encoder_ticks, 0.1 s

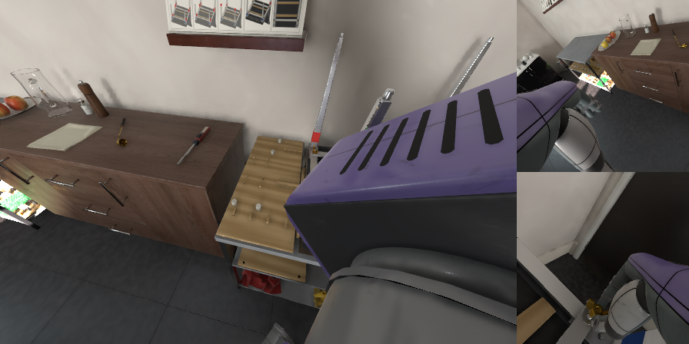R joints -17 2 96 122 18 -100 59, -143 -565 118, 0 0 -100, -75 -66 0, 4, tips 15 33 124, 16 61 126, 7 45 66, -10 42 58. L joints 26 125 38 76 117 -90 8, 435 407 592, 0 0 -100, -100 0 0, 96, tips 15 12 123, 21 -106 124, 4 -106 125, -13 -107 122. Torso joints 394. Base. Head -50 45. Camera 150 -62 533, 45 -54 -71, -77 -64 0
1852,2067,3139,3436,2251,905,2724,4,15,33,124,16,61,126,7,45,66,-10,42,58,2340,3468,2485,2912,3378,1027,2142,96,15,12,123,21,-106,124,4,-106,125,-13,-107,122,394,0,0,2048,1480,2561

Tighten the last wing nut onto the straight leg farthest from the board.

1853,2064,3138,3433,2250,911,2723,0,16,39,123,17,54,124,7,45,65,-10,42,58,2340,3468,2485,2912,3378,1027,2142,96,15,12,123,21,-106,124,4,-106,125,-13,-107,122,394,0,0,2048,1480,2561
